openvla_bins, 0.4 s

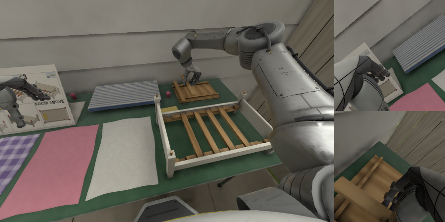R 148 -180 768, -12 70 70, 97 -6 23, 20, tips 13 15 136, 24 52 131, 5 52 130, -11 51 126. L -435 -7 388, 0 69 72, 21 70 -68, 104, tips 9 10 133, 25 -112 135, 6 -113 135, -11 -113 131. Base. Head -12 46. Camera 508, 0 -69 -72

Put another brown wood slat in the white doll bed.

123 135 77 128 128 128 14 128 128 128 128 128 128 128 128 128 128 128 128 128 128 128 128 128 128 255 128 128 128 128 128 128 128 128 128 128 128 128 128 128 128 128 128
